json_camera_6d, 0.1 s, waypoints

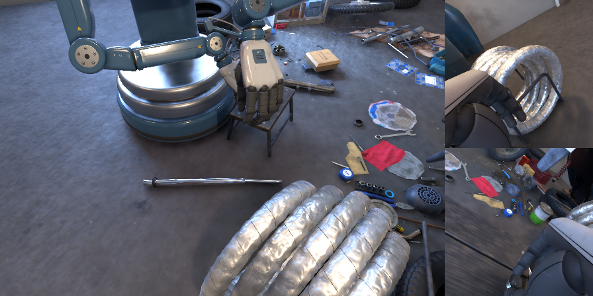R 99 -185 1155, 7 67 74, 80 40 -44, 11, tips 22 43 177, 22 87 179, 10 64 89, -14 61 79, -31 60 72. L 67 -104 796, -9 71 69, -29 -68 67, 42, tips 21 -35 177, 30 -98 178, 5 -98 178, -17 -99 172, -39 -101 155. Camera 1002, -3 -64 -77
{"right": {"position": [0.099, -0.185, 1.155], "rotation": [0.590, -0.629, 0.506, 0.804, 0.402, -0.438], "gripper": 0.011, "thumb": [0.022, 0.043, 0.177], "index": [0.022, 0.087, 0.179], "middle": [0.010, 0.064, 0.089], "ring": [-0.014, 0.061, 0.079], "little": [-0.031, 0.060, 0.072]}, "left": {"position": [0.067, -0.104, 0.796], "rotation": [-0.954, 0.141, -0.266, -0.288, -0.685, 0.669], "gripper": 0.042, "thumb": [0.021, -0.035, 0.177], "index": [0.030, -0.098, 0.178], "middle": [0.005, -0.098, 0.178], "ring": [-0.017, -0.099, 0.172], "little": [-0.039, -0.101, 0.155]}}

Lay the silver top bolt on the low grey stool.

{"right": {"position": [0.100, -0.183, 1.161], "rotation": [0.590, -0.629, 0.506, 0.804, 0.402, -0.438], "gripper": 0.000, "thumb": [0.022, 0.051, 0.175], "index": [0.023, 0.079, 0.176], "middle": [0.010, 0.063, 0.089], "ring": [-0.015, 0.061, 0.079], "little": [-0.030, 0.059, 0.072]}, "left": {"position": [0.067, -0.104, 0.796], "rotation": [-0.954, 0.141, -0.266, -0.288, -0.685, 0.669], "gripper": 0.042, "thumb": [0.021, -0.034, 0.176], "index": [0.030, -0.098, 0.178], "middle": [0.005, -0.098, 0.178], "ring": [-0.017, -0.098, 0.172], "little": [-0.039, -0.101, 0.155]}}
